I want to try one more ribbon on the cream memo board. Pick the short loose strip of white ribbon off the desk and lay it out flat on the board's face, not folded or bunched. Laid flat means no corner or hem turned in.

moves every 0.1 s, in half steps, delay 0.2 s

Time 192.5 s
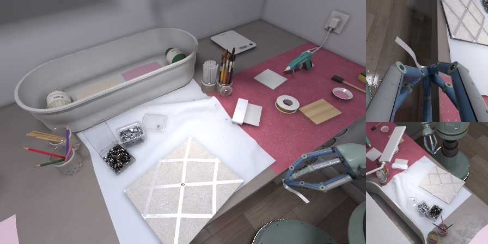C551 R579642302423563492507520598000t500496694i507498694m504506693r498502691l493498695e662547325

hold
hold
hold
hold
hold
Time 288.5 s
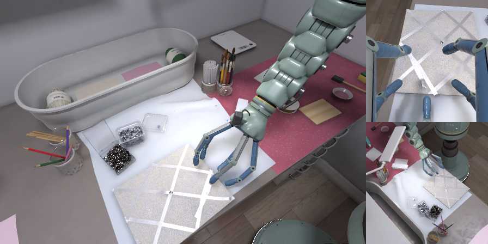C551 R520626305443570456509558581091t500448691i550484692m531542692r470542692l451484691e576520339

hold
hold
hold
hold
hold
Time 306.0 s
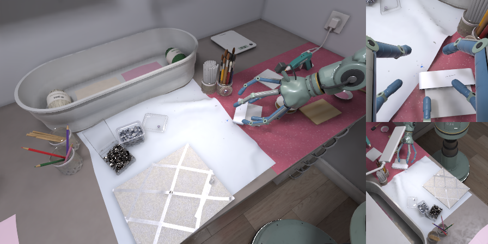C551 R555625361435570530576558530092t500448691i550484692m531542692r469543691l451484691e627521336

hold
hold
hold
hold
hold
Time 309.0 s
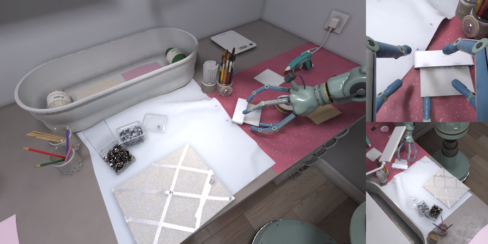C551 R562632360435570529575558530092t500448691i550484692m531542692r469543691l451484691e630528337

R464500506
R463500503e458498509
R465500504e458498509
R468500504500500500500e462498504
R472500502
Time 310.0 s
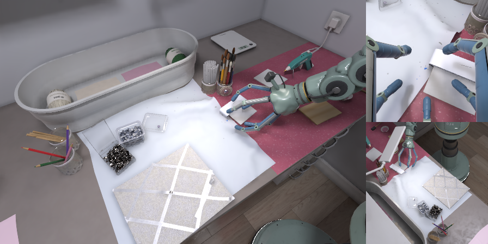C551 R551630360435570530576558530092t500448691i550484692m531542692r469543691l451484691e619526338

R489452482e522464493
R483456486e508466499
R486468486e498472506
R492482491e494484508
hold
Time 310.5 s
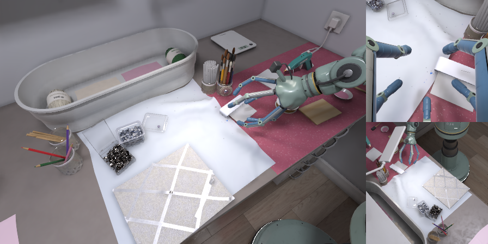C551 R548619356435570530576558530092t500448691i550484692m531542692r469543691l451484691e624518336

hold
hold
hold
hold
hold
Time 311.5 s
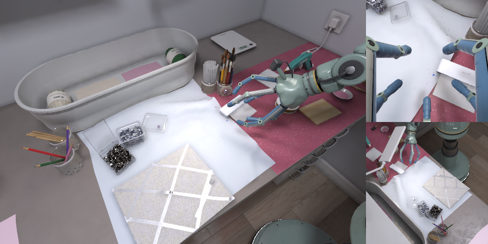C551 R548619356435570530576558530092t500448691i550484692m531542692r469543691l451484691e623517336

hold
hold
hold
R485496487t500496500i504499500m502503500r498503500l496499500
R468492473t500490500i509497500m506508500r495507500l491497500
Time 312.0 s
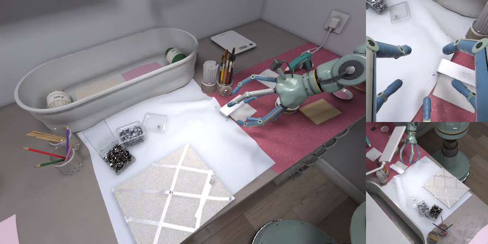C551 R548619356435570530576558530092t500448691i550484692m531542692r469543691l451484691e623517336

R450488460499496502500t500486500i514496500m509512500r492511500l486495500
R437486454500494503500t500486500i513496500m508512500r492511500l486496500
R424488451502492504500
R412488452502490504500
R407490458502488507500
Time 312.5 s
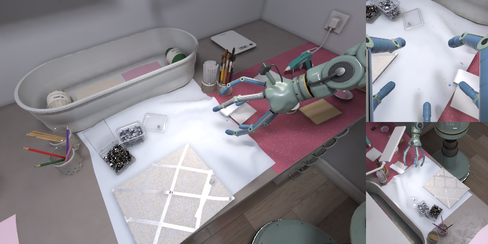C551 R534615345433569527574559533126t500430691i565479692m541556692r460556692l434479691e611516334

R405492461502486507500i501500500
R404494465502486507500
R401494468502486507500
R398498471502488507500
R399500477502488507500
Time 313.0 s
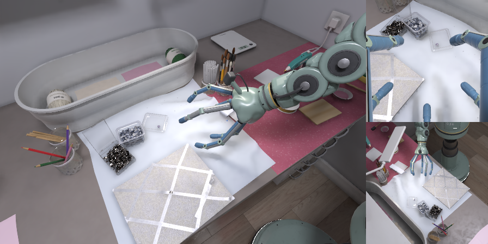C551 R507613335426565519566563542127t500430691i566478692m541557692r459556692l433478691e586515330

R399502480502488507500
R398504487503488505500
R395504487503490505500
R397506491503492505500
R399508498503492505500
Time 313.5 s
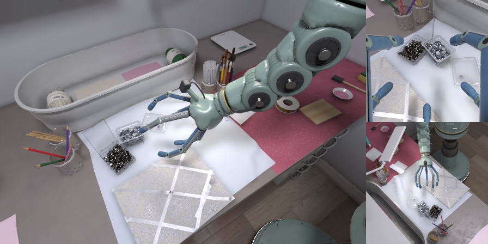C551 R479614329421560510556566550127t500429691i566478692m541557692r459556692l433478691e558516321

R404508502502494504500
R419512502503498503500
R434508507503500503500
R451508508
R468508507
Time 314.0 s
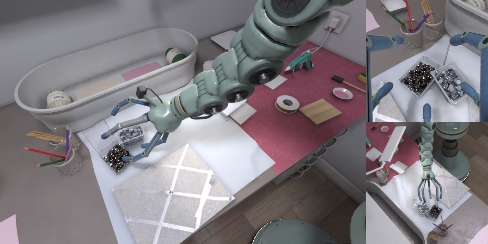C551 R455616329419558505551567555127t500429691i566478692m541557692r459556692l433478691e540523313

R483500504
hold
hold
hold
hold
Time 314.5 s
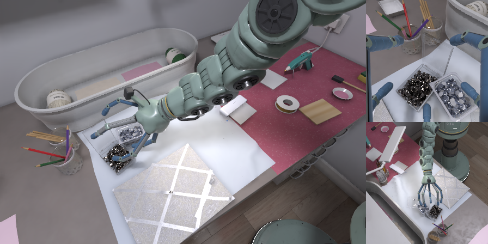C551 R451617330418558506551567555127t500429691i566478692m541557692r459556692l433478691e537526311

hold
R500502503
hold
hold
hold
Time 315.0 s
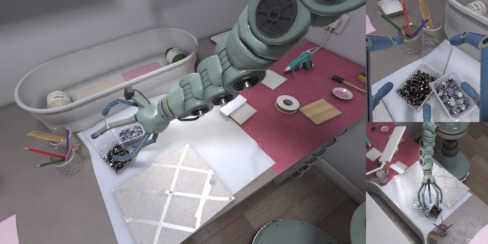C551 R451617330418557506551566555127t500429691i566478692m541557692r459556692l433478691e537526311

hold
hold
hold
hold
hold
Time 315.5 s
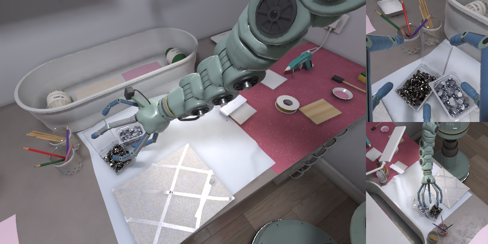C551 R451617330418557506551566555127t500429691i566478692m541557692r459556692l433478691e537526311

hold
hold
hold
hold
hold
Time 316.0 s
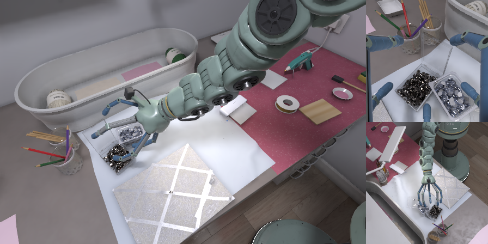C551 R451617330418557506551566555127t500429691i566478692m541557692r459556692l433478691e537526311

R499506502t500499500i501500500m501501500r499501500l499500500
R497512500t500498500i503499500m502502500r498503500l497499500
R497516500t500492500i508497500m505507500r495507500l492497500
R497516500t500498500i502499500m501502500r499502500l498499500
R496516502t500495500i505498500m503504500r497504500l495498500
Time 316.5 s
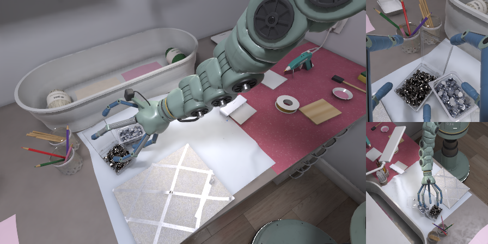C551 R450619330418558506551566555134t500426692i570477692m543559692r457559692l430477692e537528311

R493514502t500492500i508497500m505507500r495507500l492497500
R491514498t500490500i509497500m506508500r494508500l491497500
R492514494
R493510489
R492504488
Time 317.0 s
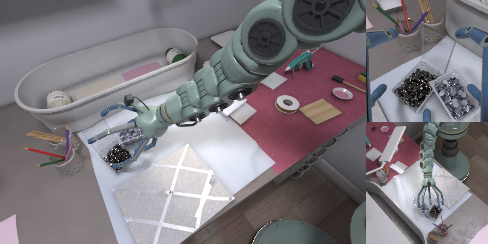C551 R449623330418558506551566555157t500415692i580474692m550569692r450568692l420474692e536533310

R489502488
R486502486
R485502484
R485500484
R483500486
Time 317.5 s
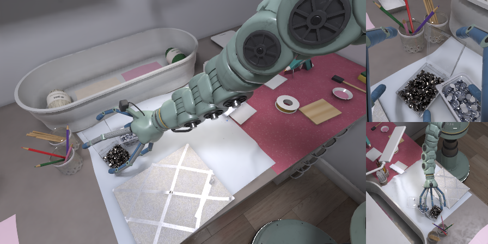C551 R445624326418558506551567555158t500414691i580474692m550569692r450569692l420474692e533534307

R485500484
R485500484
R485500487
R491500492
hold
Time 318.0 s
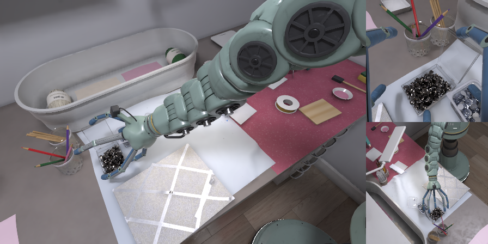C551 R441624322419558506551566555158t500414691i580474692m550569692r450569691l420474692e530535303

hold
hold
hold
R498498499
hold
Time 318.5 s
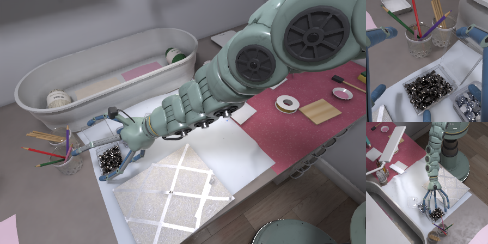C551 R441624322418558506551566555158t500414691i580474692m550569692r450569692l420474692e530535302

hold
hold
hold
hold
hold
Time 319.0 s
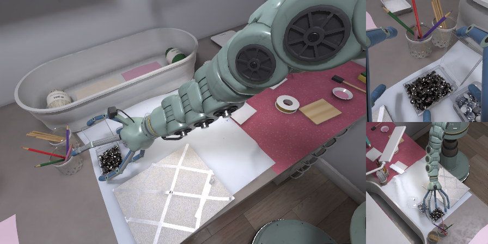C551 R441624322418558506551566555158t500414691i580474692m550569692r450569691l420474692e530534302

R509494502
R520484507
R533470510
R545458512
R556444514500498500500
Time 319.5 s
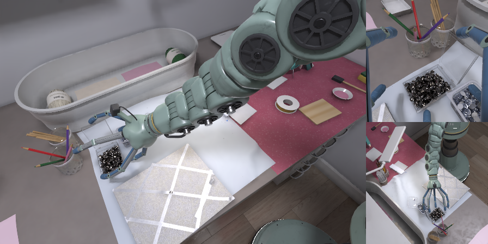C551 R445620323418557507551566555158t500414691i580474692m550569692r450569692l419474692e532530304

R571442516498496499500
R580442521e565428563
R586450523498496499500
R593462524
R594468525498494499500
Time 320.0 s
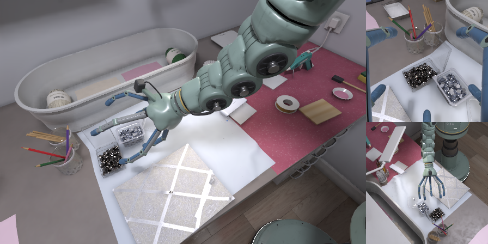C551 R464606327418557507551566555158t500414692i580474692m550569692r450569692l419474692e548512315

R597474528
R599478529
R601486526
R602490529497496500500
R602494529
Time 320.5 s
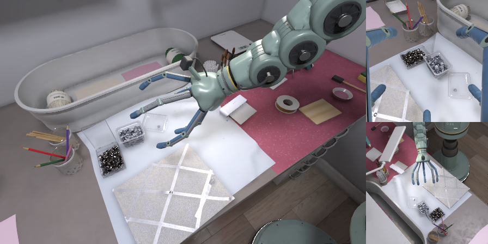C551 R489599334418557506550566556158t500414692i580474692m550569692r450569692l419474692e574505330

R599498526
R588500523
R575502519
R558504515
R542504509498498499500
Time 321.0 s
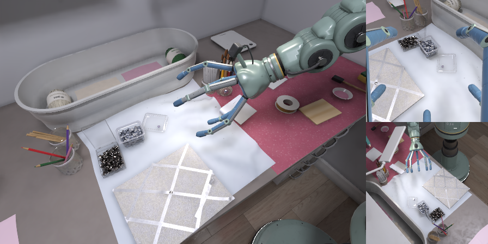C551 R513598340418557504549566556158t500414692i580474692m550569692r450569692l419474692e598504338

R523502504
Re487490502
hold
hold
hold
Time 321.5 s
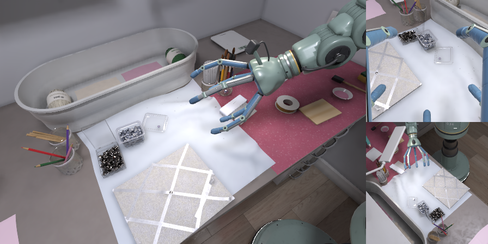C551 R519598341418558503549566556158t500414692i580474692m550569692r450569692l419474692e601503340

hold
hold
R500500500
hold
hold
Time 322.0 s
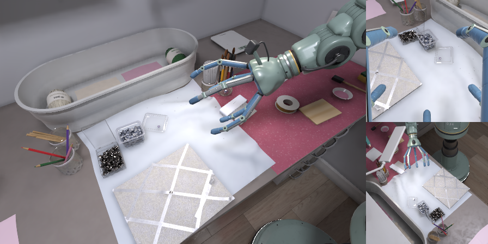C551 R519598341418557503549567556158t500414692i580474692m550569692r450569692l419474692e600503340

hold
hold
hold
hold
hold
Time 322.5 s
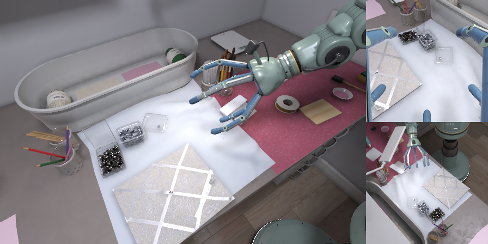C551 R519598341418557503549567556158t500414692i580474692m550569692r450569692l419474692e601503340

hold
hold
hold
hold
hold
